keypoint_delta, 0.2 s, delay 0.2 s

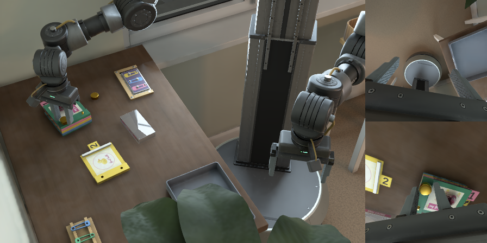R -360 1122 1093, 0 100 -1, -92 0 39, 32. L 264 1002 786, 0 100 0, -98 0 19, 110. Base. Camera 1181, -1 72 69, 100 1 0

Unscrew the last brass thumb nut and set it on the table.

R501500500463500465533500535 L500500500
